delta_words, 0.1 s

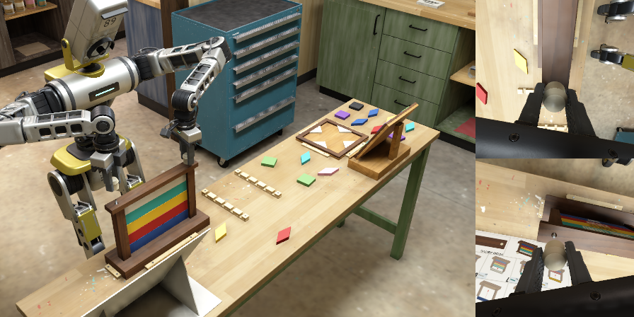R -348 900 1190, 0 100 0, 32 0 95, 29. L -155 949 1393, 0 100 0, -60 0 80, 29. Base. Camera 1225, 0 56 83, 100 -1 0

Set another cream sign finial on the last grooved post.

R down 3 close 9 L right 0 close 9 B500500500
